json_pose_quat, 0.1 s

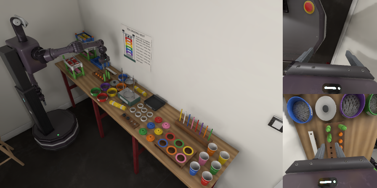R 589 -409 933, 0 0 -100, -98 19 0, 34. L 74 293 393, 0 0 -100, 0 100 0, 110. Base. Camera -591 -1790 2101, 60 45 -66, 60 -80 0
{"right": {"position": [0.589, -0.409, 0.933], "rotation": [0.001, -0.637, 0.771, 0.001], "gripper": 0.034}, "left": {"position": [0.074, 0.293, 0.393], "rotation": [0.001, 0.000, -1.000, 0.000], "gripper": 0.110}, "base": [0.000, 0.000, 0.000]}

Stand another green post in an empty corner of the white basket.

{"right": {"position": [0.590, -0.414, 0.931], "rotation": [0.001, -0.636, 0.771, -0.001]}}
